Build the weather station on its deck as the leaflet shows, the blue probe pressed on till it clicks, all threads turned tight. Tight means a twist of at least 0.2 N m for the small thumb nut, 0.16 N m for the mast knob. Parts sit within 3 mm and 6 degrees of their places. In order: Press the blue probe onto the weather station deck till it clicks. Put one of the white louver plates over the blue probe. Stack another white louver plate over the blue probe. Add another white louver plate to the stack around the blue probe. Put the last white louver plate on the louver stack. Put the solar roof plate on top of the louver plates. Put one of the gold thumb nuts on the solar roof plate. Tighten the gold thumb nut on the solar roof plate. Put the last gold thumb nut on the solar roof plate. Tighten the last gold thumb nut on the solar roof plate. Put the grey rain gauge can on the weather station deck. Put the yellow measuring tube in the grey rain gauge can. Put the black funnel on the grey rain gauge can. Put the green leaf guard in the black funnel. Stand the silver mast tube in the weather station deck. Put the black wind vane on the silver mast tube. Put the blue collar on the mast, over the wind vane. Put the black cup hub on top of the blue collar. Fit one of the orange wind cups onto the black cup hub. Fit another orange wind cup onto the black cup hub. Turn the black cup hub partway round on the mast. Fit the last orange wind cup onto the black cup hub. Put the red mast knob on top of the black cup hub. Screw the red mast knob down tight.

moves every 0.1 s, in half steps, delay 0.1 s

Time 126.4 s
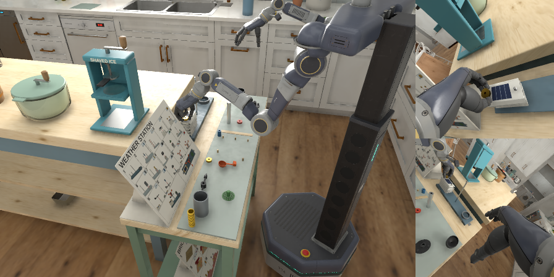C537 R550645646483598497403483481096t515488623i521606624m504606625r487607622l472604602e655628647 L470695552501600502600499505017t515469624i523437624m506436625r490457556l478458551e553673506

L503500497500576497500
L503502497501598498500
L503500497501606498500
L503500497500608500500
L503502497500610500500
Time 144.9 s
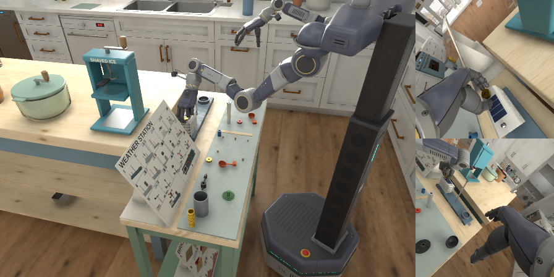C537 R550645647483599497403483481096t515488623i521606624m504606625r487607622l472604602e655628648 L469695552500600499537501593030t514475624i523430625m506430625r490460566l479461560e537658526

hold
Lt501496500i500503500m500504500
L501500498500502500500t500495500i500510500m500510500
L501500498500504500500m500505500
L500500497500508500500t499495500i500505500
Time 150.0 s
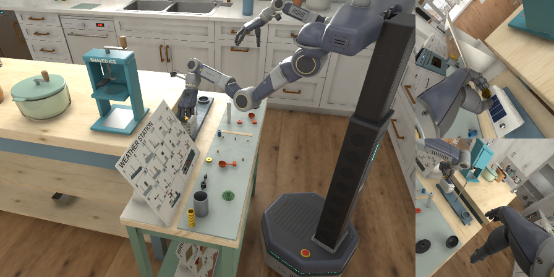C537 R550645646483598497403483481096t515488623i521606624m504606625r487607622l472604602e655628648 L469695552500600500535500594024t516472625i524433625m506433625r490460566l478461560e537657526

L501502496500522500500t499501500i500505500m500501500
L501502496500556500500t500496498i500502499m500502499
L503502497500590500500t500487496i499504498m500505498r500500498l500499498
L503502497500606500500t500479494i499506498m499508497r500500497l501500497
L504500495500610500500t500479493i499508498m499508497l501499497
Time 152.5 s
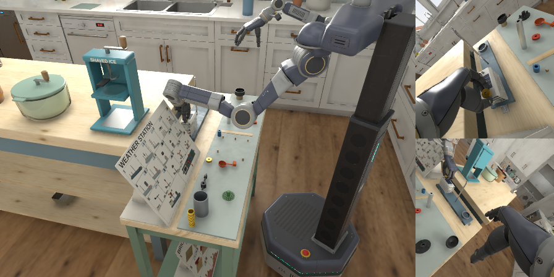C537 R550645646483598497403483481096t515488623i521606624m504606625r487607622l472604602e655628647 L469695551500600499489499401021t517471624i524435625m506435625r490458556l478458551e531657496

L501500498499410502500t499505500i500494501m500495501r500500503l500502504
L504500498500394500500t498504500i500494501m500495501r500501504l500501503
L504500498502390501500t498502500m500496501r500501507l501502505
L503502500499390502500i499496500l501501503
L502502501499390502500r500500504
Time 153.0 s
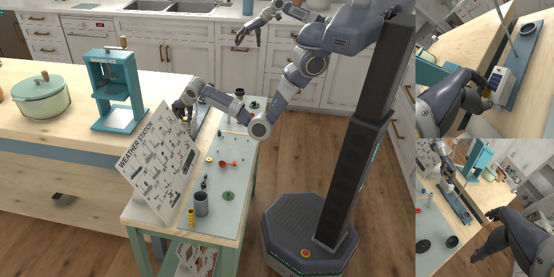C537 R550645646483598497403483481096t515488623i521606624m504606625r487607622l472604602e655628648 L469695551501600500569499428032t516476624i524429625m506428625r490460562l478460555e547670495

L500502500499390502500i500499500l500500502
L500500500500390500500t500497499m500501499r500500502l500500503
L500500500500390500500t500492499i500504500m500504499r499500500l500500502
L501500498499390502500r500500498l501500499e460474553
L503500500499390502500
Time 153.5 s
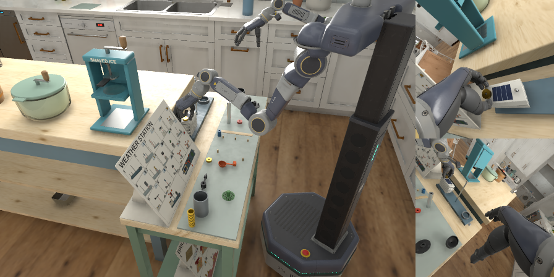C537 R550645646483599497403483481096t515488623i521606624m504606625r487607622l472604602e654628648 L469695551501600500598499522030t513474624i523429625m506429625r490459565l478461559e550672505

L500502500499390502500r500500498
L499502502497390500500t502495499i500503499m500503499r500499498l500499498
L499500502498398499500t504506501i501500500m500499501r500500502l500500502
L500500503500436500500t505507501i500499500m500498501r500501503l500501503
Lt506508501
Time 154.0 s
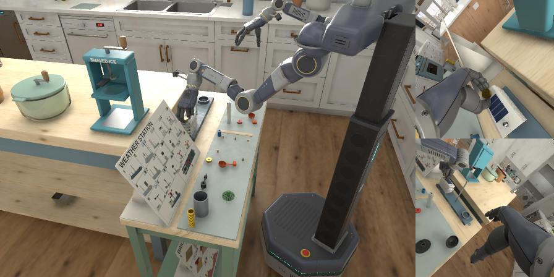C537 R550645647483598497403483481096t515488623i521606624m504606625r487607622l472604602e655628647 L469695552500600500538500592026t513473624i524431625m506432625r490459564l479461557e538659524

Lr500500502
Lt503505501
Lt500498501i500503501m500504500
L501502498t499489500i500510500m500505500
L501502498500502500500t498489500i500507500m500505500
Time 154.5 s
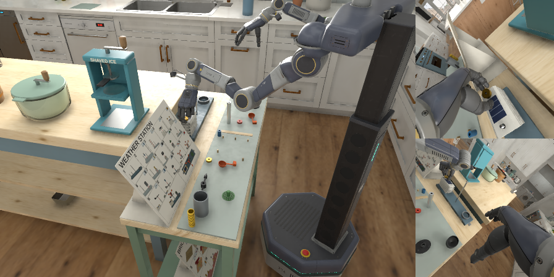C537 R550645646483598497403483481096t515488623i521606624m504606625r487607622l472604602e655628648 L469695552500600500534500594029t517477625i523432626m506433625r490460566l479461559e537657526

L501502496498510499500t499493500i500506500
L503502497498522499500t499499499i500502499m500501499
L503504497500550500500t500492497i499505498m500504498r500500499l500499499
L503504497500580500500t500484495i499508497m500507497r500500497l501499498
L504502495498594499500t500480493i499510497m500509497l501500497e537548429
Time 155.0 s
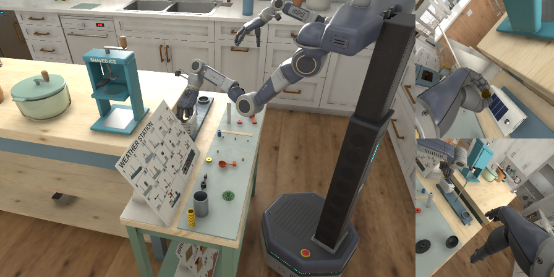C537 R550645646483598497403483481096t515488623i521606624m504606625r487607622l472604602e655628648 L469695552500600500559500581018t517469624i523437625m506436625r490460566l479461559e539661522

L504502495498598499500r500500497l501500497
L501502496500598500500r500500497
L501502496500596500500t498482494r500500497l500500498
L501502496500596500500m499508497r500500497l500500498
L501502496500598500500e515508455
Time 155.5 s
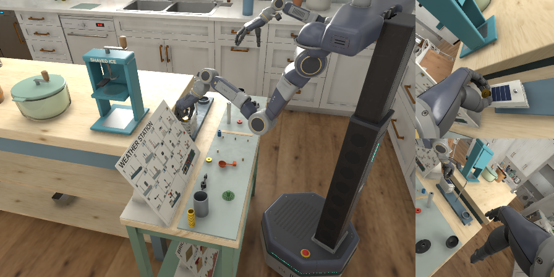C537 R550645646483598497403483481096t515488623i521606624m504606625r487607622l472604602e655628648 L469695552501600499600499505016t517468624i524438625m507436625r491460561l479461555e550672505

L500502494500598500500r500500497l500499498
L500502494500598500500
L500502494502596501500
L498502496502596501500r499499499l500499499
L498502496500598500500
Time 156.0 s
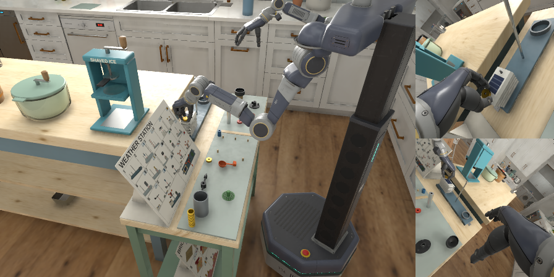C537 R550645646483598497403483481096t515488623i521606624m504606625r487607622l472604602e655628648 L470695552500600499566499425016t517469624i524438625m506436625r491460558l479460552e549671496

L497502495500598500500
L497502497501598498500r500499499l500499499
L497502497501590498500
L497500497502556501500
L498500499502522501500t498481493r500498499
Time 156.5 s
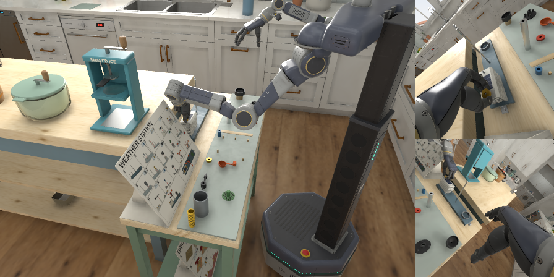C537 R550645646483598497403483481096t515488623i521606624m504606625r487607622l472604602e655628647 L469695551501600499488499401016t517469624i524438625m506437625r490458556l478458551e532658495

hold
hold
L498500499499500502500t498486496i499507498m500506498
L498500499499498502500t499495499i499502500m500502500
L498500499499490502500t500501500i500499500m500499500r500501500
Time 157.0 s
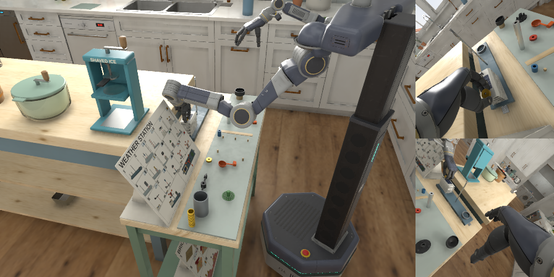C537 R550645646483598497403483481096t515488623i521606624m504606625r487607622l472604602e655628647 L469695551501600499484500401017t517469624i524438625m506436625r490457556l478458551e530656495

L498502499500474503500t500502500i500498500m500498500
L498502499500442503500t500503500i500496500m500497500
L500502497500410500500t500503500i500495500m500496500
L500502497500394500500t499504500i500493500m500494500r500502503l500502504
L501502498499392502500i499493500m500495500r500502506l500501503e567544508
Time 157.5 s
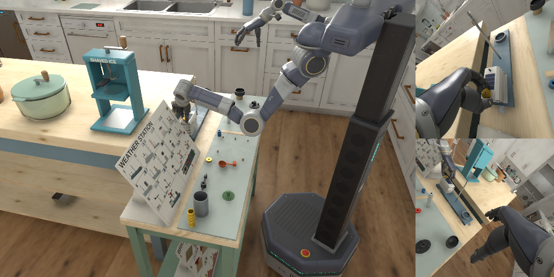C537 R550645646483599497403483481096t515488623i521606624m504606625r487607622l472604602e655628648 L469695551501600499534499406025t517473625i524434625m506432625r490458556l478458551e539664494

L503502500499392502500t499502500m500496501l501502506
L502500501499392502500t499501500i499496501m500497501l500500503
L500502500499392502500i500497501r500500502l500500503
L501502498499392502500r500500502l500500502
L501500498499392502500i500501500m500501500r500500502
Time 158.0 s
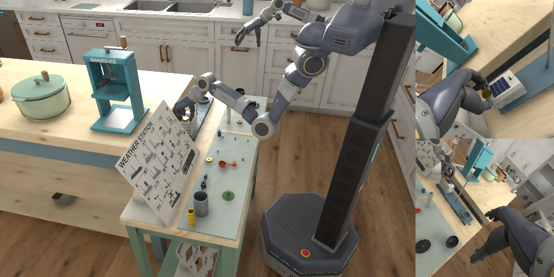C537 R550645646483599497403483481096t515488623i521606624m504606625r487607622l472604602e655628647 L469695551501600500598499479034t515476625i523428626m506427626r490460563l478460557e552673499

L501500498499392502500t500497500i500501500r500500503l501501502e460476553
L503500500499390502500t500492498i500504499m500505498r500500501l501501500
L502500501499390502500r500499499l501500499
L499500502499392502500m500502499r500499498l500500498
L496500502499400502500i500502500r500500497l500500498
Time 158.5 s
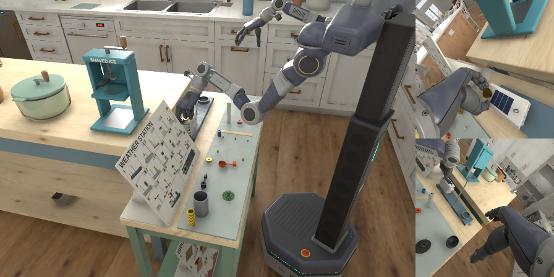C537 R550645646483598497403483481096t515488623i521606624m504606625r487607622l472604602e655628647 L470695551501600500569500572029t506474623i523431625m506430624r490459564l479461558e543666514

L496500505500436503500t508502501i500499500m500500501r500500502l500500502
L502500501500476500500t505506502i500499501m500500501r500500502l500500502
Lt505508502
Lt504507502r500500501l500500501
Lt501499501i500504500m500504500
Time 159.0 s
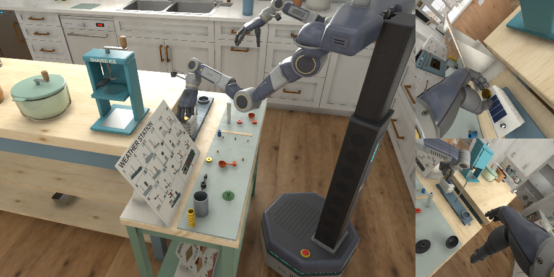C537 R550645646483598497403483481096t515488623i521606624m504606625r487607622l472604602e655628648 L469695552500600500537500593030t516475624i523430626m506430625r490459565l479461559e537658525

Lt499496500i500506500m500510500
L500504500500504500500t499494500i500506500m500505500
L500504497500510500500t499494500i500506500m500505500
L503504497498522499500t499494500i500501500m500499500
L501504498498556499500t499494499i500500499
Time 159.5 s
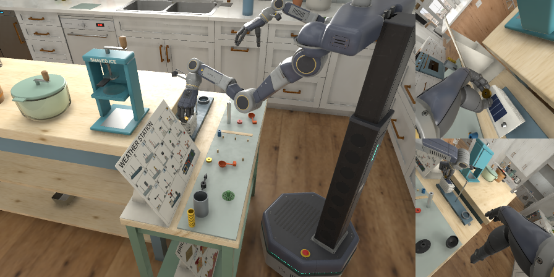C537 R550645646483598497403483481096t515488623i521606624m504606625r487607622l472604602e655628647 L469695552500600500542500591021t516472625i524436626m506436626r490459566l479461560e538658525

L501504498500590500500t499492497i499506498m500504498l500500499e536550431
L504504495500606500500t500486495i499510497m500510496r500500497l500500497
L505504494498608499500t500481494i499512497m499514495l501500497
L504502495498608499500t498482494i499510497m499512496r500500497
L504502495500610500500m500510496r500500497l501499498
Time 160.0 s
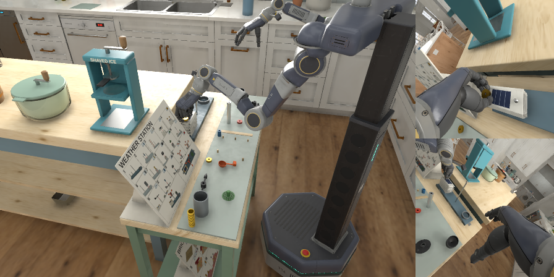C537 R550645646483598497403483481096t515488623i521606624m504606625r487607622l472604602e655628648 L469695552501600500596499529015t519468624i524439625m506437625r490459563l479461557e547669509

L502502494500610500500t496482494l501500498e522514447
L502502494500608500500r499500497l500500498
L502502494500608500500r499500497l500500498
L500502494502608501500
L500502494502610501500t495482494r500499497l500499498
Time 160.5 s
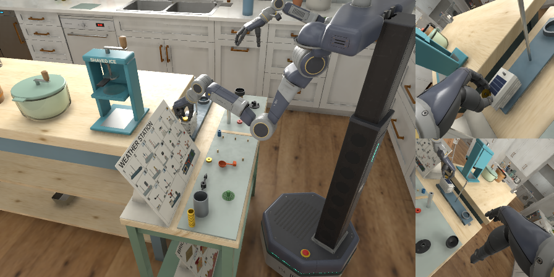C537 R550645646483598497403483481096t515488623i521606624m504606625r487607622l472604602e655628648 L469695552501600499575499434015t519469624i524440625m507437625r490460559l479460554e550672497

L498502493500610500500
L497502495500608500500
L497502495502600501500i498508497r500499499l500499499
L498502496503564500500
L497502497502524501500
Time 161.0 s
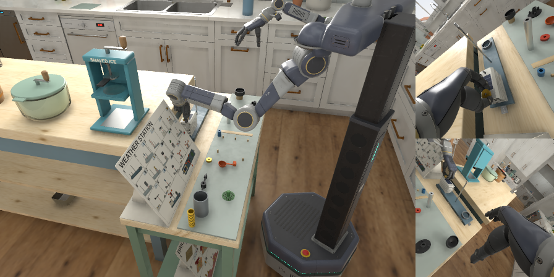C537 R550645646483598497403483481096t515488623i521606624m504606625r487607622l472604602e655628648 L470695551500600499491499400015t518469624i524439625m507437625r490458556l478459552e533659494

L497500497502506501500t494481493r500499499
hold
hold
L497500497499500502500t496486495i499506498m499507497
L497502497499498502500t499495499i500502500m500503500
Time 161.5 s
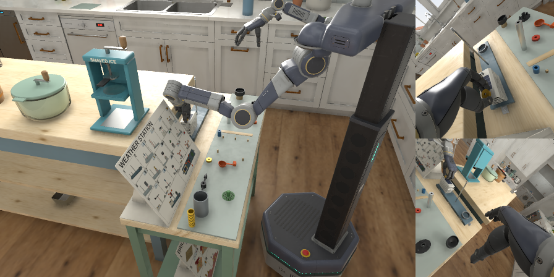C537 R550645646483598497403483481096t515488623i521606624m504606625r487607622l472604602e655628648 L470695551501600500487500401016t517469624i524439625m507437625r490457556l478459551e530657495

L497502497500490503500t500501500i500499500m500499500
L497502497500476503500t500502500i500498500m500498500
L497502497499442502500t500503500i500496500m500497500
L498502496499410502500t500504500i500495500m500496500e563550488
L501502496499396502500t498505499i500493500m500494500r500502504l500501501
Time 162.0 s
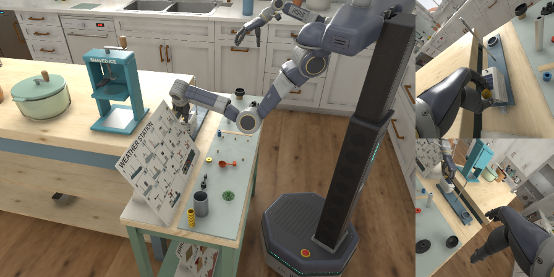C537 R550645646483599497403483481096t515488623i521606624m504606625r487607622l472604602e655628648 L469695551500600499518499402022t518473625i524436625m507434625r490457556l478459551e535662494

L501502498500394500500t498503500i499493501r500501503l501502505
L502502501502394501500i499494501m500496501r500502507l500501504
L502502501499394502500t499500500i499495501m500497501l500501503
L503502500499394502500m500499501r500500503l500500502
L501502498499392502500t499500500r500500502
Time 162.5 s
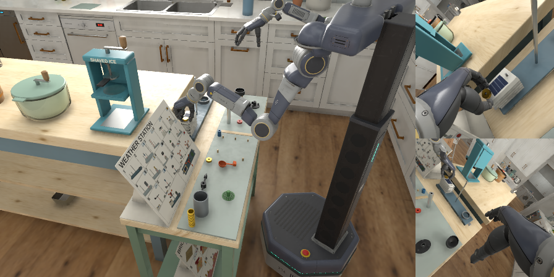C537 R550645646483598497403483481096t515488623i521606624m504606625r487607622l472604602e655628647 L469695552501600500592499461032t516476624i523430625m507428625r490460563l478460556e551672497

L500502497497392500500i501498500m499501500r500500502l501500502
L501500498497392500500t500498500i501501500r500500503l501501503e460476553
L503500500499392502500t501492498i500504499m499506498r500500501l501500501
L500500500499400502500t502492499r500500498l500500499
L502500501499438502500
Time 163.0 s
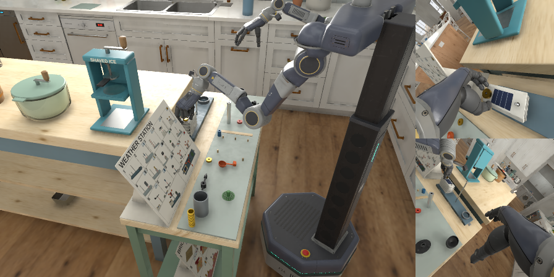C537 R550645646483598497403483481096t515488623i521606624m504606625r487607622l472604602e655628647 L469695551500600500582500557032t509477624i524428625m506430625r490460566l479461559e545668510

L499500502499478502500i500503500r500500497l500500498
Lt508501501i500500501m501499501r500500502l500500502
Lt510502501r500500502l500500502
Lt510496501i500503500m500502501r500500503
Lt509495501i500506500m500510500l500500501
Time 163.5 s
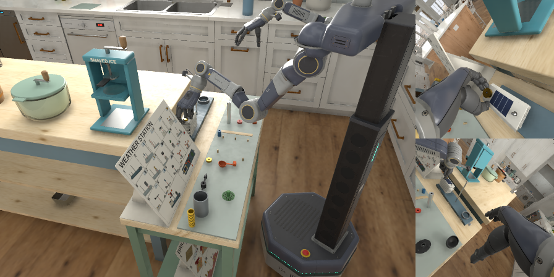C537 R550645646483598497403483481096t515488623i521606624m504606625r487607622l472604602e655628647 L470695551501600499571500571030t507476624i523431626m507430625r490460565l478461559e542665516

L497502503502502501500t508499501m500505500
L497502503502510501500i500501500m500505500
L497502503502522501500t508492499i500504499m500501499
L497502503500556500500t508484497i500508498m500505498r500500498l501500498
L499504502500590500500t508476494i499512496m499507496r500500497
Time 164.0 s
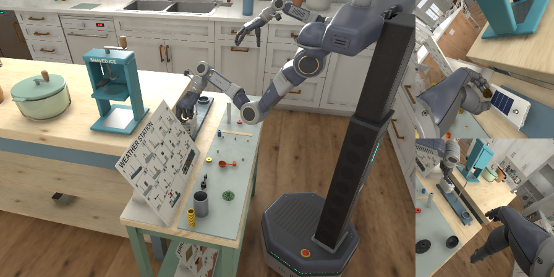C537 R550645646483598497403483481096t515488623i521606624m504606625r487607622l472604602e654628647 L470695551501600499579500561027t509477625i523432626m506438625r490460566l478461559e543666515

L499502504502608501500t507476493i499514496m499507497l501500497e541532435
L501502511502612501500t505481494r500500497
L501502517504612501500r500500497l501500498
L507500522504614501500m500501500l500500498
L513498527503616500500t503494498i502512497m500501500r500500497l500500498
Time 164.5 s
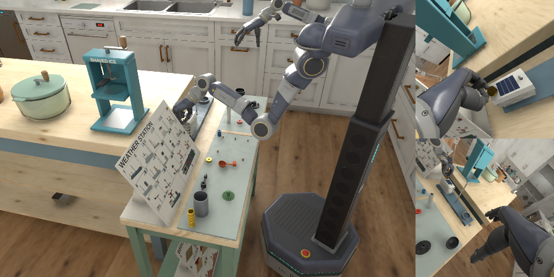C537 R549645645483599497403483481096t515488623i521606624m504606625r487607622l472604602e654628647 L467696547500600498596499472000t515455619i520436625m505445622r491460562l479461556e551673500

L521498531503618497500m500502500l500500498
L527498534504618495500t501498500r499500497l500499498e444464473
L532498536505610497500t500497500i503508498m500503500r499499498l500499498
L541496535505574497500t500496499m500503499r500499498
Lt500496499l500499499
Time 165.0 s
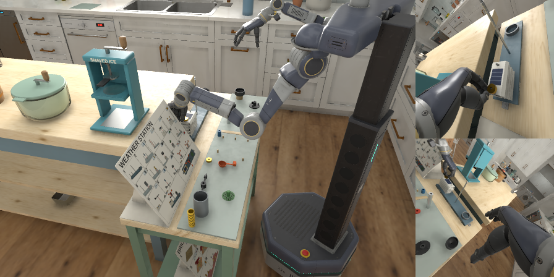C537 R549645646483599497403483481096t515488623i521606624m504606625r487607622l472604602e655628647 L465695550498600499534500406000t515453620i521443624m505446623r490460558l479460552e540665492

Lt502502502i502505499m501501500r500499499l500499499
L524502500501506496500t505506503i501503499m501501500
Lt505509504i501502500m501500501r499499499l500499499
Lt505510504r499498500l501500500
Lt506511504i500503499r500499501l501500501
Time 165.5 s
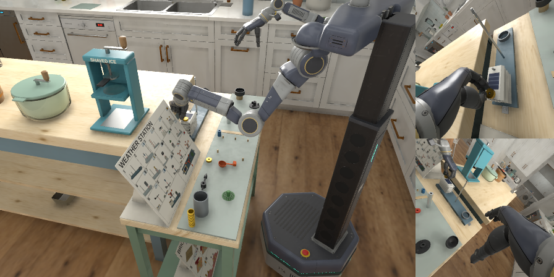C537 R549645646483599497403483481096t515488623i521606624m504606625r487607622l472604602e655628648 L467695552499600500527500404000t509452619i524439626m506442625r490458556l478458551e538664493

Lt507511504m500501499r500500503l501501503
Lt508511504i499503499r500501503l500501503
Lt508511504r500501503l500501503
L503498500500500500500r500501503l500501502
Ll501501502
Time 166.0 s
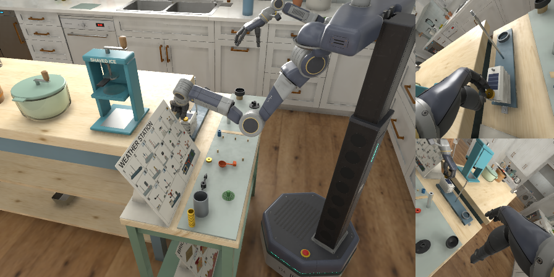C537 R550645646483599497403483481096t515488623i521606624m504606625r487607622l472604602e655628647 L467694552499600500527500404000t507455619i524438626m506442625r490459560l478460555e538664492

Li500503499
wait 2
Lt505502502i500504499m500501500
Lt506498501i499506499m500503499r500499499l500499499
Lt506497500i499507498r500500497l500500498
Lt506499500i499506498r500500497l500499498
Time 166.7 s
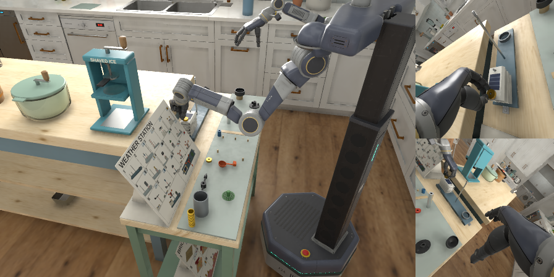C537 R550645646483599497403483481096t515488623i521606624m504606625r487607622l472604602e655628647 L467693552498600500527501404002t510459622i524439626m506444624r490459562l479460556e538663493

Lt505501501r500500497l500499498
Li499505499m499500500
L507504498500500500500t505506502i500501499m500495501r500500501l501501501
L508506497500496500500t505513503i500495500m500489502r500501504l501502503
L510506498498490499500t505517502i500492499m500487501l500501503
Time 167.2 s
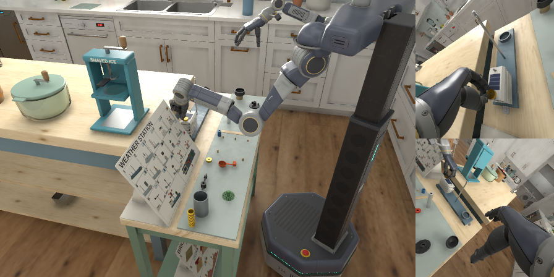C537 R550645646483599497403483481096t515488623i521606624m504606625r487607622l472604602e655628647 L467693552498600500528501404004t510459622i524439626m506442624r490459559l479460554e538664493

L513508498500482497500t505518503i500492500
L511510499501476498500t506516502m500495500r500500502l500500502
L508504499500470500500t505509501i500498500r500500502
L507500498500468500500t501501500r500500502l501500502
L508502499500470500500t499497500r500500502
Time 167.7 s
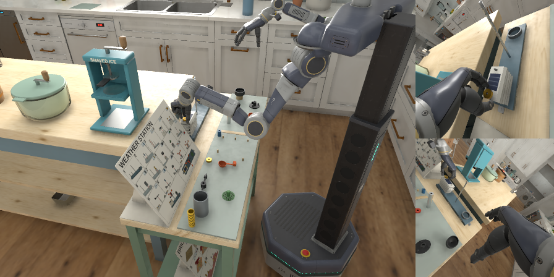C537 R550645646483599497403483481096t515488623i521606624m504606625r487607622l472604602e655628647 L469695551500600500548500412034t517480625i524430625m506431625r490460564l478461558e543667493

L508502499500472500500r500500502l500500501
L507502498500476500500l500500501
L504502498500486500500
hold
Lm500501500
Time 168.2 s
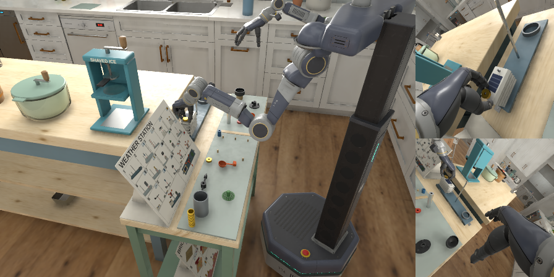C537 R550645646483598497403483481096t515488623i521606624m504606625r487607622l472604602e655628648 L470695552499600500565500424031t515476625i524430625m506430625r490460566l479461560e548671494

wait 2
L503502497498500499500m500501500
L503502497498496499500
L504502498498488499500i500500501m500502500
L504502498500474500500
L503502500500446500500
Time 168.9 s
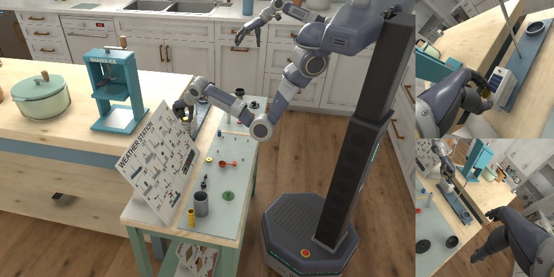C537 R550645646483598497403483481096t515488623i521606624m504606625r487607622l472604602e655628648 L470695551500600500570500429031t515476625i524430625m506431625r490460566l479461560e549671495

L501504498498422499500m500499500
L501504498498414499500
L501504498500412500500
L501504498499412502500e481490531
L501504498497412500500
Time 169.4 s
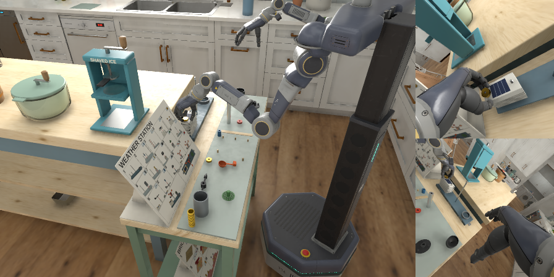C537 R550645646483598497403483481096t515488623i521606624m504606625r487607622l472604602e655628648 L470695552500600501600500494030t515476625i524432626m506430625r490460566l479461560e553673501

L500504497498410499500
L500504497498410499500i499498500
L500504497498412499500
L501504498498422499500t502498500i500497500
L502504501498454499500t505497500
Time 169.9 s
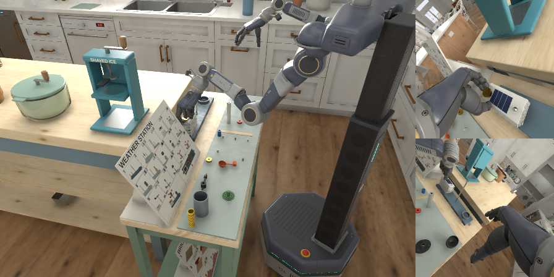C537 R550645646483598497403483481096t515488623i521606624m504606625r487607622l472604602e655628647 L470695551499600500573501569033t510478624i523431625m506430625r490460566l479461560e544667514

Lt508497500i500499500
Lt511497500i500501500
L497502500t512497500
Lt509492501i500506500m500506500
Lt507496501i500504500m500502500
L496504502502504501500t507492499i500503499m500502499r500500499l500500499
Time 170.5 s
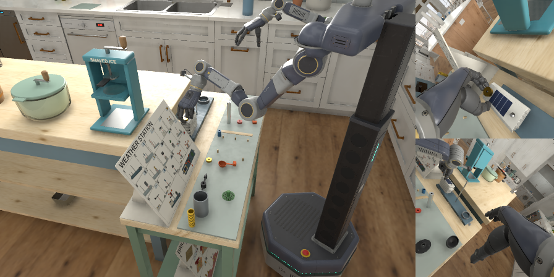C537 R550645646483598497403483481096t515488623i521606624m504606625r487607622l472604602e655628647 L471695551500600499563501577031t508477624i523431626m506432625r490460566l479461560e541664518

L497504500502512501500t508485497i499506498m500503498r500500497l501500497
L497504500500526500500t509478494i499510497m500507497
L497504500500558500500t508483496i499509498m500504499r500500497l501499497
L499504502501588498500t505490498m500503500r500500497l500500498e534534439
L502502501501600498500t503492498i500507499m500503500r500500497l500500498
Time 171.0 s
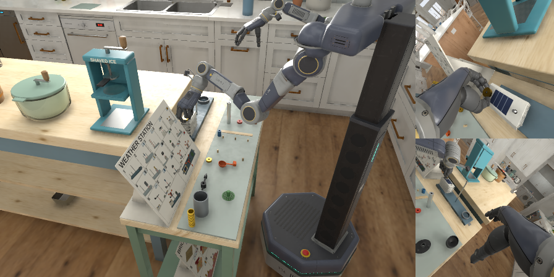C537 R550645646483598497403483481096t515488623i521606624m504606625r487607622l472604602e654628647 L470695551500600499579501561017t512467623i523434625m506437623r490460563l479461557e544667513

L502502501500602500500t503491497m500504499r500500497l500500498
L502504504500602500500t502489497i499509498m500504499l500499498
L503504505500602500500t502487497i499510498m500505499r500499498l500499498
L505504507501602498500t502486496e496496462
L506504505501602498500t503484495i499511497m500506498r500499498l500499498
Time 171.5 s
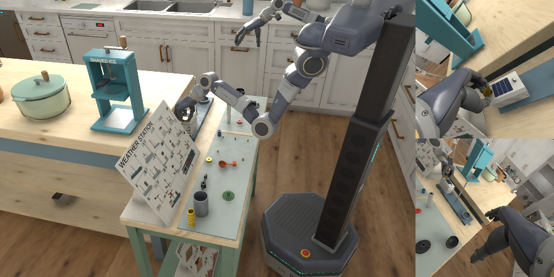C537 R550645646483598497403483481096t515488623i521606624m504606625r487607622l472604602e654628647 L469695551500600499597500474016t512467623i524434625m506438624r490460559l479460553e553673500

L506504505501602498500t504483495i498511497m500507497
L507504504500602497500
L509504505500602497500r499499499l500499499
L510504504501590498500
L510504504501554498500
